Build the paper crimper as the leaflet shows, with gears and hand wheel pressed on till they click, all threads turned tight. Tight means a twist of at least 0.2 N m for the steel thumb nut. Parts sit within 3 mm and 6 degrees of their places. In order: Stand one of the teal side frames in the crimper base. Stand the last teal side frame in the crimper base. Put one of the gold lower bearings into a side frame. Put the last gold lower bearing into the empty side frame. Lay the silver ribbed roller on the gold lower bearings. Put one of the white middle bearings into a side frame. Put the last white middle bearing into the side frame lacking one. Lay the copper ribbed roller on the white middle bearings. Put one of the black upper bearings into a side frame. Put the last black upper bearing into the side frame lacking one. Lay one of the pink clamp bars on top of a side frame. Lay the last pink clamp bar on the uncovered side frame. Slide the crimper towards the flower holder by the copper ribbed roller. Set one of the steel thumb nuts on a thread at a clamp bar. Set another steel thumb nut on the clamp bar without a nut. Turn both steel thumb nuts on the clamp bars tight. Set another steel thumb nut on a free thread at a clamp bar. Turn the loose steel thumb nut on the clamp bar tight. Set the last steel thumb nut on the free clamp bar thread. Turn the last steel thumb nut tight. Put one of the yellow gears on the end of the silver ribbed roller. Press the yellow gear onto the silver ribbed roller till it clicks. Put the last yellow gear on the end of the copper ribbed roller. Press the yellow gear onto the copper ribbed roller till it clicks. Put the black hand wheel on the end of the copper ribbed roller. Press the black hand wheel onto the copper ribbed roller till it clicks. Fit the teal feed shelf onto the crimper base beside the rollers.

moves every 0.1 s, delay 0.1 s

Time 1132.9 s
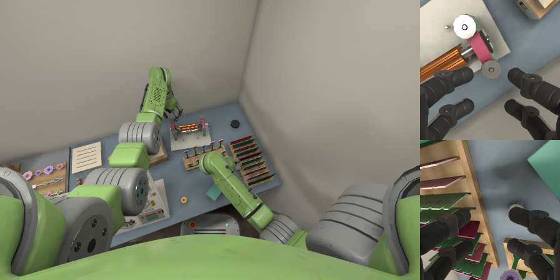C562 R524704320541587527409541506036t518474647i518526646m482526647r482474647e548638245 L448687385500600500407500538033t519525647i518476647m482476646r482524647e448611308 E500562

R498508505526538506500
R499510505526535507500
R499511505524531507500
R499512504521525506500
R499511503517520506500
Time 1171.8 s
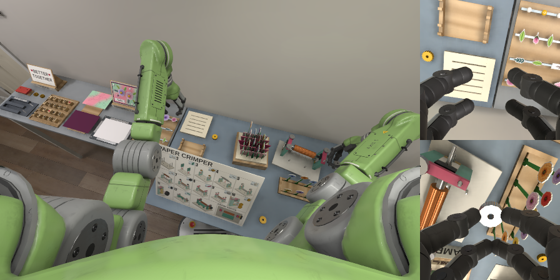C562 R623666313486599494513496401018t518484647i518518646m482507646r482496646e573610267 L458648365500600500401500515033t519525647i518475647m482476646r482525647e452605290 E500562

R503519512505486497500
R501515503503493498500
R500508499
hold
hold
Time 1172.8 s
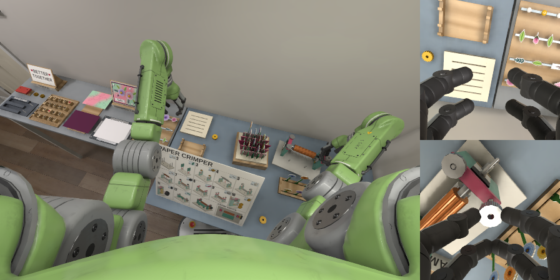C562 R625678320491600497539501408018t518484647i518518646m482507646r482496646e573615269 L458648365500600500401500515033t519525647i518475647m482476646r482525647e452605290 E500562

R499508499
R499506499e501499502
R499505499
R499505499
hold
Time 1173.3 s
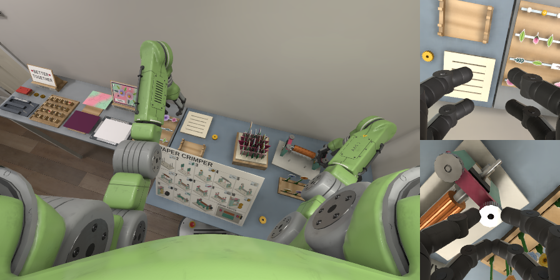C562 R625684320491600497541501409018t518484647i518518646m482507646r482496646e574617269 L458649365500600500401500515033t519525647i518475647m482476646r482525647e452606290 E500562

hold
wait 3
R499501499
R498502499499500500500
R498502499
hold
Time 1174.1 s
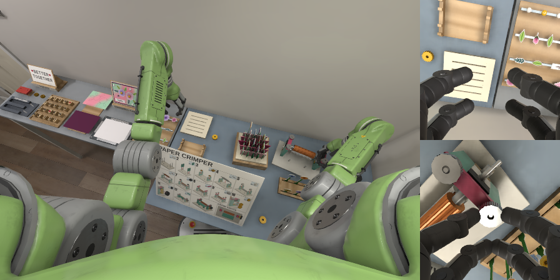C562 R625685320491600496541500409018t518484646i518518646m482507646r482496646e574617270 L458649365500600500401500515033t519525647i518475647m482476646r482525647e452606290 E500562

R498502499500500500500
hold
hold
R499499499500500500500
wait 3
R499499499
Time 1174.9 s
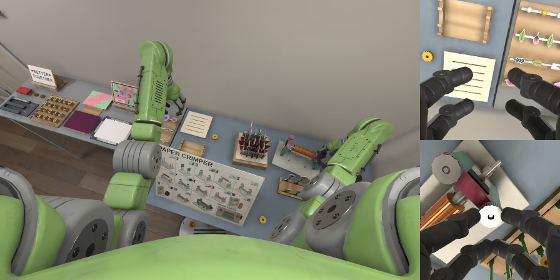C562 R625684320492600497541500409018t518484646i518518646m482507646r482496646e573617270 L458649365500600500401500515033t519525647i518475647m482476646r482525647e452606290 E500562

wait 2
Rm500487493r500514492
Rt500510496i500485495m500488494r500513493
R499500499t500505498i500493498m500495497r500505497
R498502499t500499500i500499500m500502500r500498500
Ri500501500m500503500r500496500
R498502499500500501500t500498500i500501500m500504500r500496500
R499500499t500498500i500502500
R500499499t500497500i500503500m500503501r500497501
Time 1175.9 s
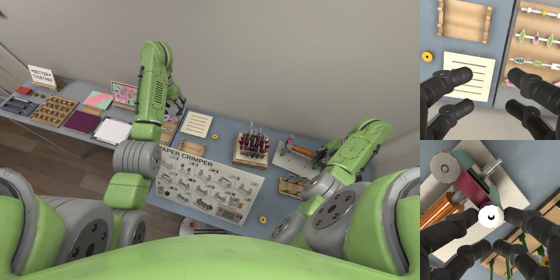C562 R624685320491600497540500409023t518482647i518521647m482511646r482492646e573617270 L458649365500600500401500515033t519525647i518475647m482476646r482525647e452606290 E500562

Rt500492500i500509500m500513501r500487501
Rt500494500i500507500r500484500
Rt500497500i500504500
Ri500499500
Ri500497500r500497500
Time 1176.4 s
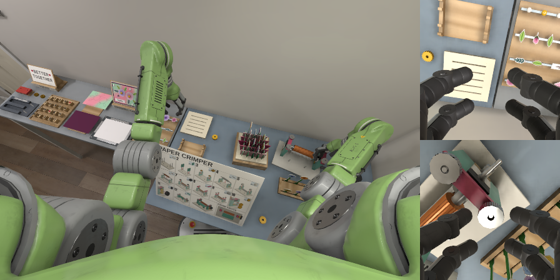C562 R625685320491600497540501409036t518476647i518527647m482524647r482477646e574617270 L458649365500600500401500515033t519525647i518475647m482476646r482525647e452606290 E500562

Ri500496500
R499496499
R499491499i500499500
R499490499
hold
hold
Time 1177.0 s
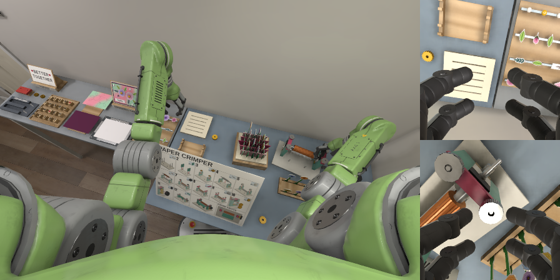C562 R625683320491600497541501409032t518476647i518524647m482524647r482476646e573617269 L458649365500600500401500515033t519525647i518475647m482476646r482525647e452606290 E500562

hold
R499499499500500499500t500501500i500499500m500499500
R499500499501500497500t500506500i500494500m500493500r500505500
R498500498502500494500t500511500i500489500m500489500r500511500
R498500498502500492500t500503499i500495498m500495498r500505499
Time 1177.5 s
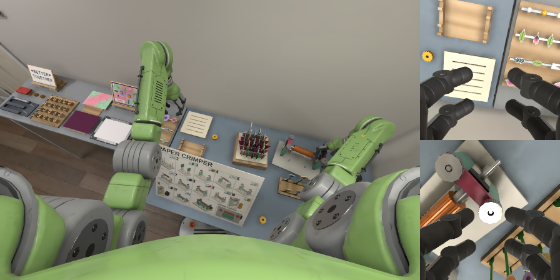C562 R625683320494600497540500409026t518479647i518521647m482521647r482478646e572617269 L458649365500600500401500515033t519525647i518475647m482476646r482525647e452606290 E500562

R498500498502500492500t500501500i500498500m500498500r500501500
R498500498503500492500t500503500i500497500m500497500r500503500
R498500498503500493500t500503500i500497500m500497500r500503500
Rt500506498i500491497m500491497r500509497
R499500499500500498500t500502500i500498500m500498500r500503500
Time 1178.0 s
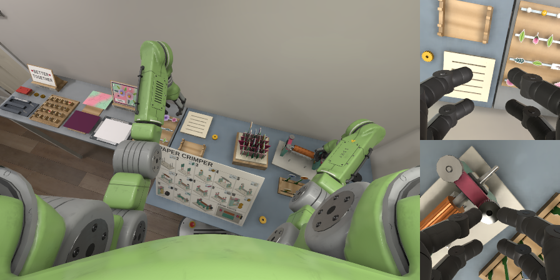C562 R625683320507600502540499409011t518486646i518513646m482513646r482486646e565621264 L458649365500600500401500515033t519525647i518475647m482476646r482525647e452606290 E500562

Rt500502499i500497499m500497499r500503499
Rt500505498i500492497m500493497r500506498
Rt500508496i500487494m500488494r500511495
R499501499t500507497i500487495m500490496
R500502500501502500500
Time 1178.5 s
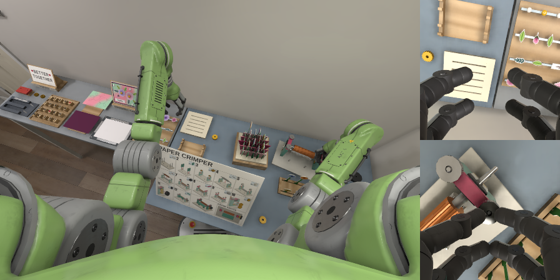C562 R625683320508600501540498408008t518489645i518513646m482505643r482493643e565621263 L458649365500600500401500515033t519525647i518475647m482476646r482525647e452606290 E500562

R499503502502513501500
R499503504503527501500
R499502506503542501500
R500502508504553501500
R502502509505559502500
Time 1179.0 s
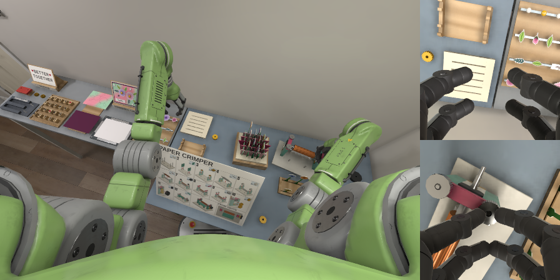C562 R625683322509600502495502400008t518489645i518512646m482505643r482493643e566623265 L458649365500600500401500515033t519525647i518475647m482476646r482525647e452606291 E500562

R504502509506560502500
R506502508506560501500
R508502506505559501500
R509502505505559501500t500503499
R511501503506560501500t500492504i500502502m500508503r500494503
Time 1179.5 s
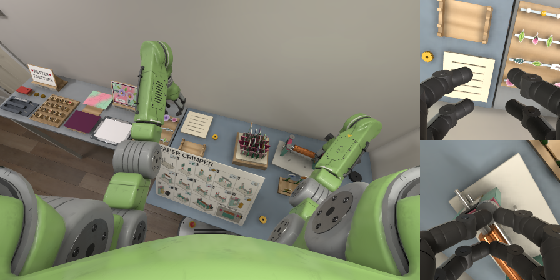C562 R627683326508600501406508468000t518495642i518511645m482505643r482493643e570626269 L458649365500600500401500515033t519525647i518475647m482476646r482525647e453606291 E500562

R512501501506560501500
R512501498506559501500i500503503m500507503r500495503
R510502495505559501500i500502502
R509503494505560501500i500502502
R507503492505560501500
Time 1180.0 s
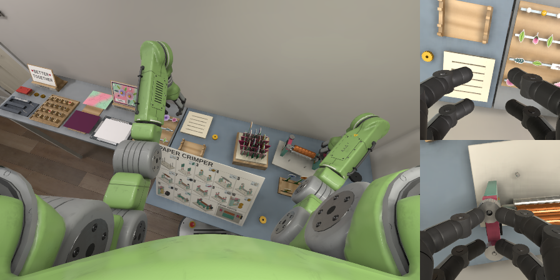C562 R632683325508600502427504569010t518487646i518513646m482513646r482487646e573628270 L458649365500600500401500515033t519525647i518475647m482476646r482525647e452606291 E500562

R505503491505560501500i500502502
R503503490505560500500e498505495
R501503489505560501500i500503502e497504494
R499504489505560501500
R497504490505560501500
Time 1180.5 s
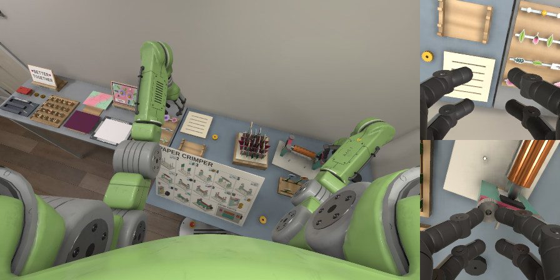C562 R633683321508600503527495596010t518487646i518513647m482513646r482487647e572631268 L458649365500600500401500515033t519525647i518475647m482476646r482525647e452606291 E500562

R494504491504560501500
R493504492504558501500
R493503495504549501500t501500501i500500499
R494501497503536501500i500499499
R498499499501508500500t501499502
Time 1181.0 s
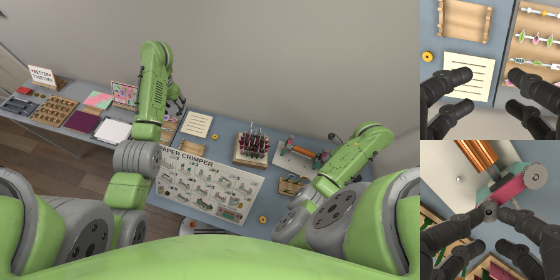C562 R631683318508600502590492542011t518488646i518515648m482513646r482487647e570634266 L458649365500600500401500515033t519525647i518475647m482476646r482525647e452606291 E500562

R502497501498481499500i500499499
R505497503496460499500
R506498504496447499500
R505498505496442499500t500500499
R503498506495441498500
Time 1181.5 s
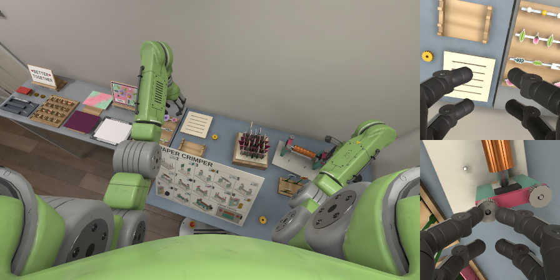C562 R633682319508600502546494589010t519487647i518513646m482513646r482487647e571631267 L458649365500600500401500515033t519525647i518475647m482476646r482525647e452606290 E500562

R501499508495440498500
R499499509495440499500
R496499508495441499500
R495499507495441499500
R493500506495441499500
